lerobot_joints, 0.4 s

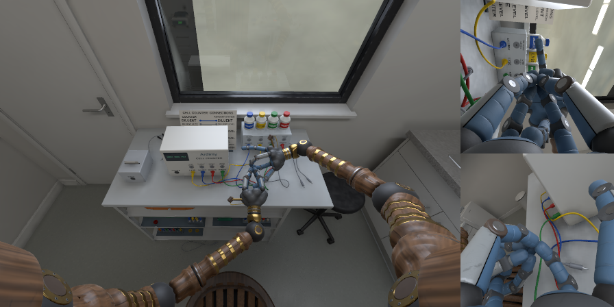R joints 49 57 -100 66 139 -69 65, 671 -101 974, -16 94 -31, 20 -28 -94, 0, tips 0 -10 161, 111 0 179, 0 9 161, -111 0 179. L joints 52 2 -106 83 -103 -54 -24, 637 -114 971, 99 -3 13, -6 77 63, 3, tips 0 10 181, 11 -1 181, 0 -12 180, -11 -1 181. Torso joints 506. Base. Head 0 50. Camera 113 -3 1746, 64 0 -77, 0 -100 0
{"right_j1.pos": 48.9, "right_j2.pos": 56.6, "right_j3.pos": -100.0, "right_j4.pos": 65.7, "right_j5.pos": 139.4, "right_j6.pos": -69.3, "right_j7.pos": 64.7, "right_grip.pos": 0, "right_thumb_x.pos": 0.0, "right_thumb_y.pos": -10.1, "right_thumb_z.pos": 161.2, "right_index_x.pos": 111.1, "right_index_y.pos": -0.1, "right_index_z.pos": 178.9, "right_middle_x.pos": -0.2, "right_middle_y.pos": 8.6, "right_middle_z.pos": 160.7, "right_ring_x.pos": -111.4, "right_ring_y.pos": 0.0, "right_ring_z.pos": 178.8, "left_j1.pos": 51.6, "left_j2.pos": 2.1, "left_j3.pos": -105.7, "left_j4.pos": 82.5, "left_j5.pos": -103.2, "left_j6.pos": -54.2, "left_j7.pos": -24.1, "left_grip.pos": 2, "left_thumb_x.pos": 0.0, "left_thumb_y.pos": 10.2, "left_thumb_z.pos": 180.9, "left_index_x.pos": 11.0, "left_index_y.pos": -0.8, "left_index_z.pos": 181.1, "left_middle_x.pos": 0.2, "left_middle_y.pos": -12.4, "left_middle_z.pos": 180.5, "left_ring_x.pos": -10.9, "left_ring_y.pos": -0.9, "left_ring_z.pos": 181.5, "t1.pos": 505.8, "forward.pos": 0.0, "left.pos": 0.0, "turn_left.pos": 0.0, "pan.pos": 0.1, "tilt.pos": 50.1}

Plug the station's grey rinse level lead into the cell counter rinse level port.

{"right_j1.pos": 49.0, "right_j2.pos": 56.8, "right_j3.pos": -99.9, "right_j4.pos": 65.6, "right_j5.pos": 139.4, "right_j6.pos": -69.7, "right_j7.pos": 64.7, "right_grip.pos": 8, "right_thumb_x.pos": 0.0, "right_thumb_y.pos": -22.2, "right_thumb_z.pos": 162.7, "right_index_x.pos": 139.4, "right_index_y.pos": -0.1, "right_index_z.pos": 162.9, "right_middle_x.pos": -0.2, "right_middle_y.pos": 22.2, "right_middle_z.pos": 162.6, "right_ring_x.pos": -140.2, "right_ring_y.pos": 0.0, "right_ring_z.pos": 162.3, "left_j1.pos": 50.9, "left_j2.pos": 6.2, "left_j3.pos": -109.6, "left_j4.pos": 83.6, "left_j5.pos": -98.3, "left_j6.pos": -58.3, "left_j7.pos": -24.8, "left_grip.pos": 0, "left_thumb_x.pos": 0.0, "left_thumb_y.pos": 12.1, "left_thumb_z.pos": 179.0, "left_index_x.pos": 10.5, "left_index_y.pos": -0.8, "left_index_z.pos": 178.3, "left_middle_x.pos": 0.2, "left_middle_y.pos": -12.4, "left_middle_z.pos": 178.2, "left_ring_x.pos": -10.7, "left_ring_y.pos": -0.9, "left_ring_z.pos": 178.6, "t1.pos": 505.8, "forward.pos": 0.0, "left.pos": 0.0, "turn_left.pos": 0.0, "pan.pos": 0.1, "tilt.pos": 50.1}
